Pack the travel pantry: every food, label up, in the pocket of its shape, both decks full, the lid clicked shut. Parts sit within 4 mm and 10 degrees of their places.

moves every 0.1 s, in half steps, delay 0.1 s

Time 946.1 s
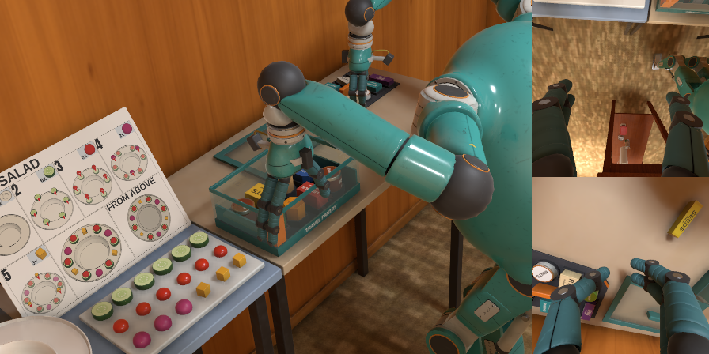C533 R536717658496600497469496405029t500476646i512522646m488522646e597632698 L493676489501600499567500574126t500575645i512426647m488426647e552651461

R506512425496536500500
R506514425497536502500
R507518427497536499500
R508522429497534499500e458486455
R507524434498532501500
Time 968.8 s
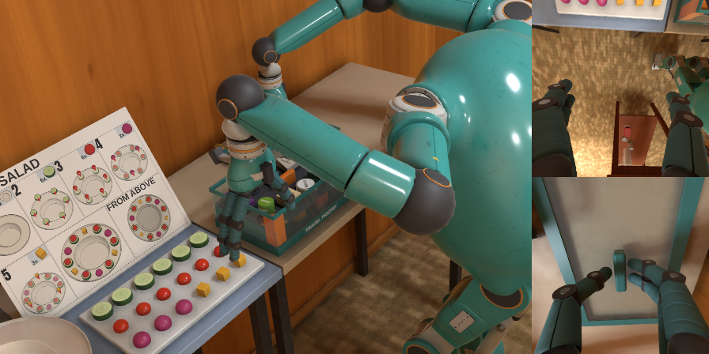C533 R479731649499600501427499568020t500480645i512518647m488518647e548649665 L477676481501600499566500575126t500575645i512426647m488426647e537650453

R500502500t500504501i500494500m500495500
Rt500504500i500497500m500495500
Rt500506500i500500499m500495500
Rt500506498i500495498m500497499
Rt500514494i500487495m500490496
R500502500t500522488i500480491m500483491
Rt500523487i500479491m500481491
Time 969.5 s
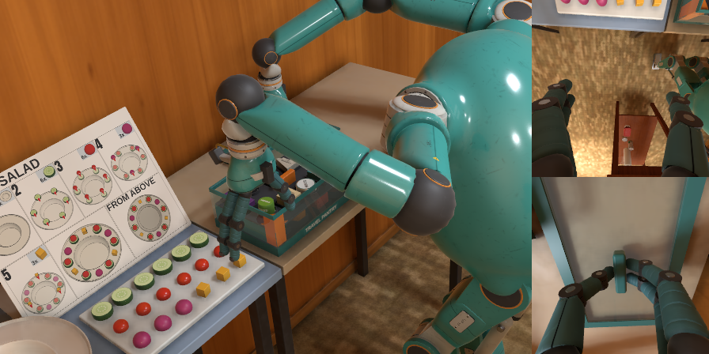C533 R479731649499600501427499568011t500485646i512514647m488514647e548650665 L478676481501600499566500575126t500575645i512426647m488426647e537650453

R500496500t500524487i500479491m500481491
R500480500t500523488
R496456498
R492428493e501462486
R489406488e501452477
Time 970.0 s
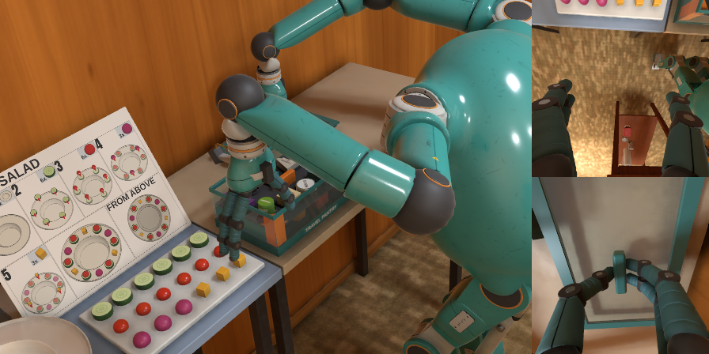C533 R478725649500600501427499568010t500486645i512513647m488513646e549647665 L477676481501600499566500575126t500575645i512426647m488426647e537650453

R486396476
R486400462
R485408444
R487418429
R490434414e486474434
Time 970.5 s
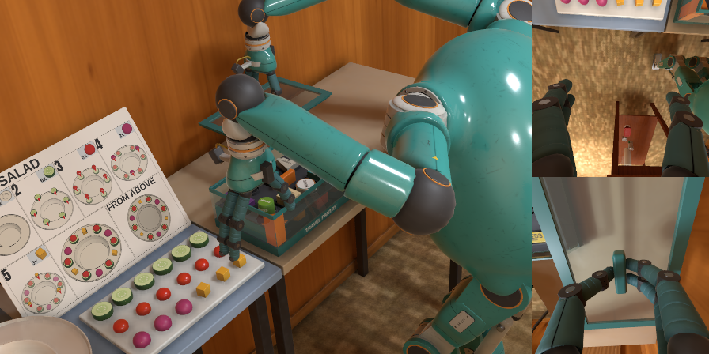C533 R475699638499600501427499568010t500486645i512513647m488513646e548636656 L477676481501600499566500575126t500575645i512426647m488426647e537650453

R492448404500498500500e487480429
R495466397e487492432
R499480393e487496429
R505496391e489498432
R508504392e494502437
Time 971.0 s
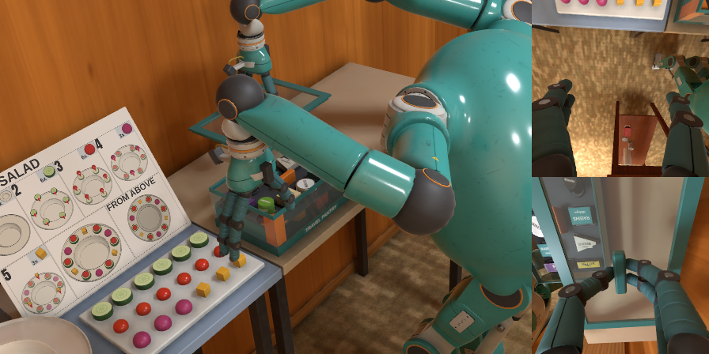C533 R474689610500600501426499568010t500486645i512513647m488513646e545632637 L477676481501600499566500575126t500575645i512426647m488426647e537650453

R513514394500498500500e495504438
R520528397
R527534406
R535542420498498501500
R533532449
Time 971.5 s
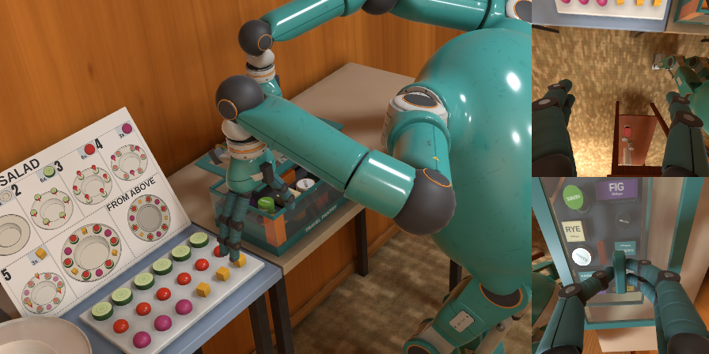C533 R480696583500600502426499567010t500486645i512513647m488513646e544634622 L477676481501600499566500575126t500575645i512426647m488426647e537650453

R529522479e507484508
R519512494e506484506
R510506497
R503502498500500500500
hold
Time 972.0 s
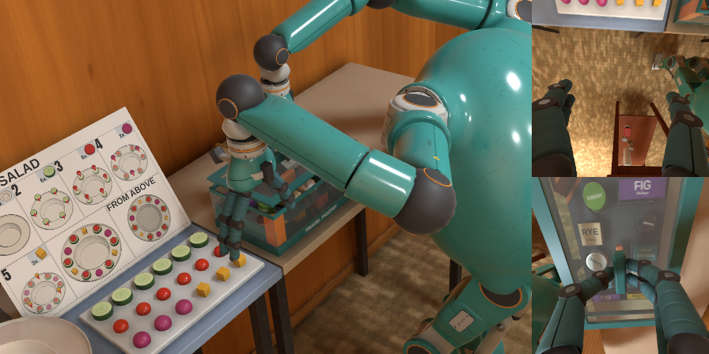C533 R485701578499600501425499567010t500486645i512513647m488513646e545631622 L478676481501600500566500575126t500575645i512426647m488426647e537650453

hold
hold
R499502503501500502500
R499508503499502503500
R501508502499502503500
R500504500
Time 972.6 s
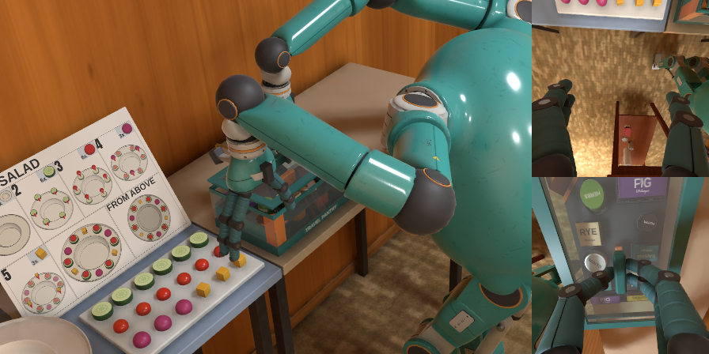C533 R485703578498600501426498567010t500486645i512513647m488513646e545631623 L477676481501600499566500575126t500575645i512426647m488426647e537650453

hold
hold
hold
R501500502
R503504501
R502506499
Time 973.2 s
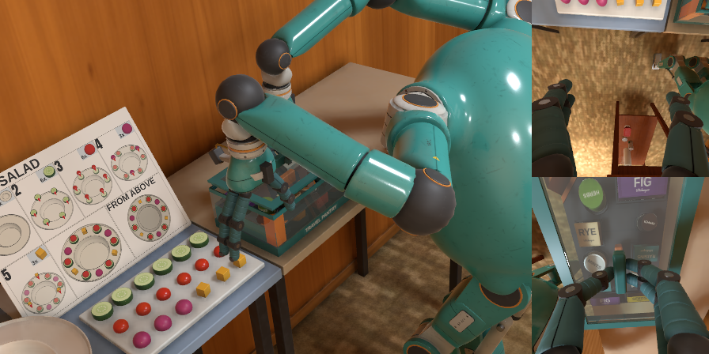C533 R485703578498600501426497567010t500486645i512513647m488513646e545631623 L477676481501600499566500575126t500575645i512426647m488426647e537650453

R500506500
R500508500
R500508500
R500510500
hold
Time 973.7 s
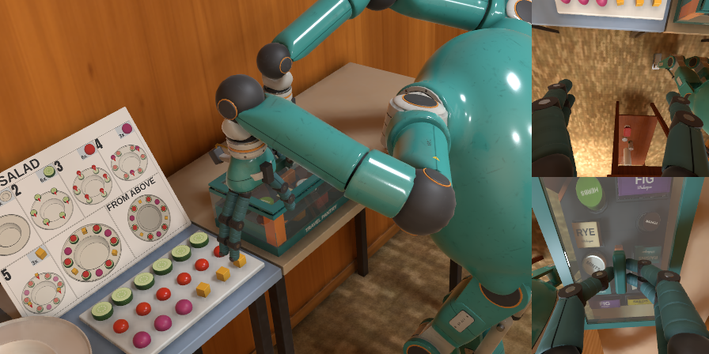C533 R485706578498600501426497567010t500486645i512513647m488513646e544632623 L477676481501600499566500575126t500575645i512426647m488426647e537650453

R502502499
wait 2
R500506500
R500512500
R500520500
R500526500
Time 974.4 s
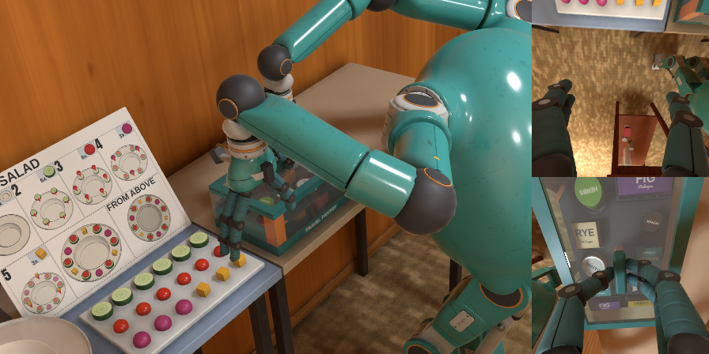C533 R486707578497600501426497567009t500486645i512513647m488513646e544632623 L478676481501600499566500575126t500575645i512426647m488426647e537650453

hold
hold
R502516499
R502508499
R502500499
R502494499
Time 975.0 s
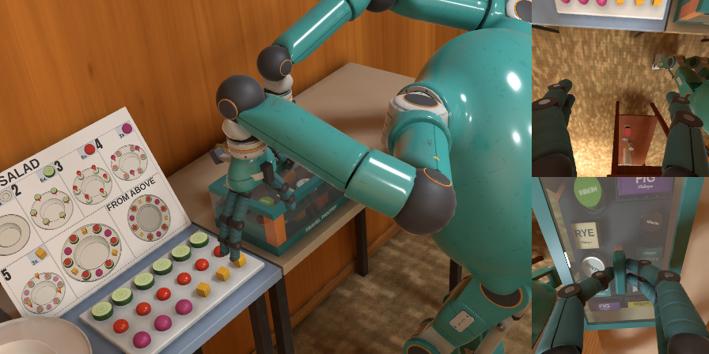C533 R485707578498600501426498567009t500486645i512513647m488513646e544633624 L478676481501600499566500575126t500575645i512426647m488426647e537650453

R502492499
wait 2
R502496499t500512495i500490496m500491497
R502498499t500499500i500499500m500499500
Rt500498500i500501500m500501500
R502496499500500500500t500497500i500502500m500502500
R502496499t500497499i500503499m500503499
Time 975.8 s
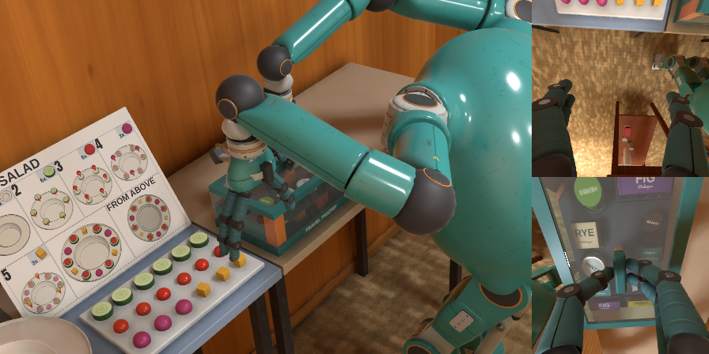C533 R485706578497600501426497567013t500484645i512514647m488514647e544633623 L477676481501600500566500575126t500575645i512426647m488426647e537650453

R500494500t500493500i500509499m500508499
R500482500t500489500i500515499m500514499
R498466501i500511500m500511500e510480494
R498444501
R501428502t500497500
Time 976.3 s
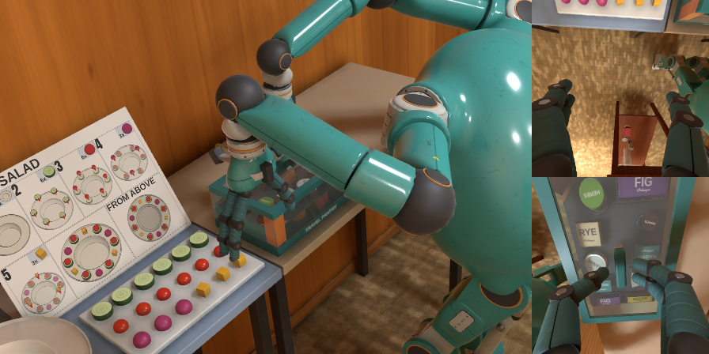C533 R486702578497600501426497567035t500474645i512527646m488526646e545630623 L477676481501600499566500575126t500575645i512426647m488426647e537650453

R501420502e509480500
R500426500e505490497
R498442501
R498460501
R500482500
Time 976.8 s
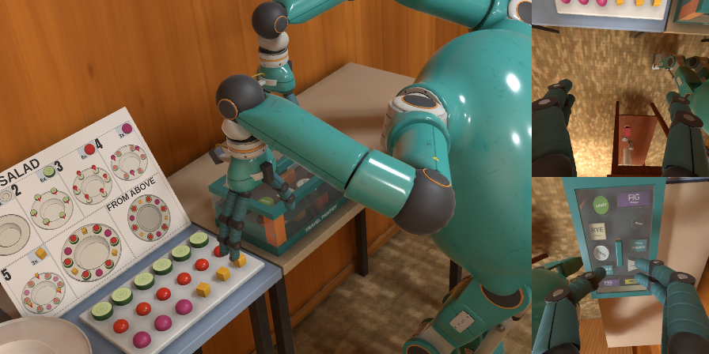C533 R486683578497600501426497567040t500471645i512528647m488528646e547625622 L477676481501600499566500575126t500575645i512426647m488426647e537650453

R502496499
hold
hold
hold
hold
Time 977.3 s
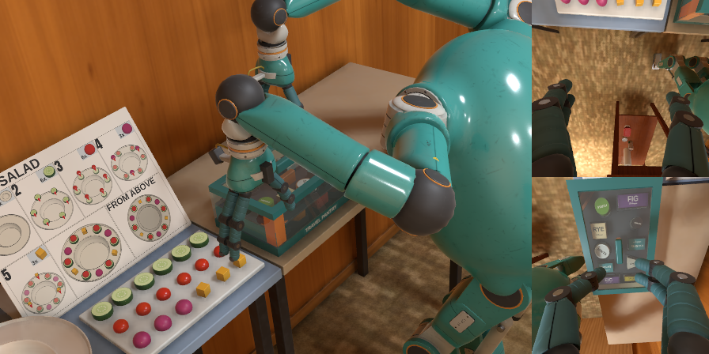C533 R486680578497600501426497567040t500471645i512528647m488528646e548625621 L478676481501600499566500575126t500575645i512426647m488426647e537650453

hold
hold
hold
hold
hold
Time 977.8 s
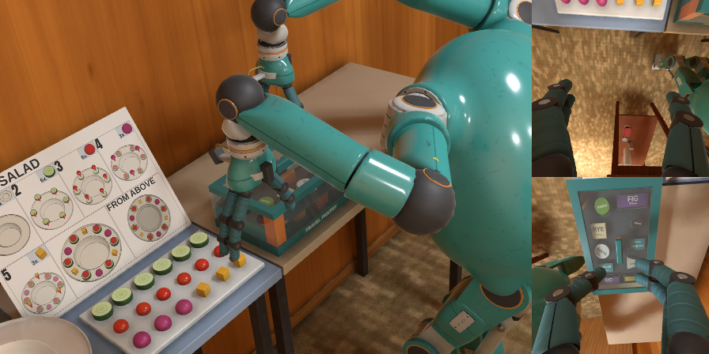C533 R486680578497600501426497567040t500471645i512528647m488528646e548625621 L478676481501600499566500575126t500575645i512426647m488426647e537650453

done
